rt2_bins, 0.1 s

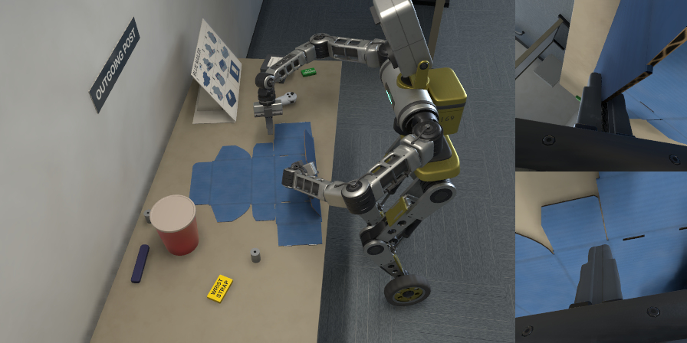R 519 -176 88, 0 33 -94, -100 4 1, 0. L 396 39 70, -38 -69 -62, 89 -7 -46, 3. Base. Camera 572 1340 1501, 1 -68 -73, -99 8 -8

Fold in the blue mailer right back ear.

0 134 121 123 135 127 131 255 129 129 128 123 139 131 255 128 128 128
